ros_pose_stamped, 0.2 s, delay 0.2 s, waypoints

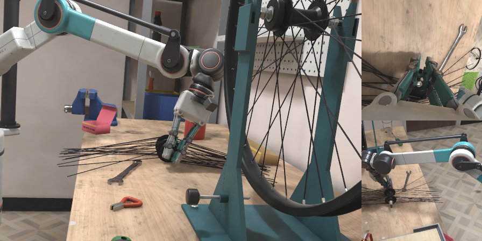R 791 129 43, -14 -38 -91, -71 -60 36, 14. Camera 1303 -672 275, -52 84 -15, 84 54 10
pose: {position: {x: 0.7908, y: 0.1288, z: 0.0425}, orientation: {x: 0.894, y: -0.396, z: 0.014, w: 0.208}}
gripper: {position: 0.0140}

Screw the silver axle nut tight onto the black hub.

pose: {position: {x: 0.7923, y: 0.1303, z: 0.0415}, orientation: {x: 0.878, y: -0.383, z: -0.025, w: 0.285}}
gripper: {position: 0.0002}
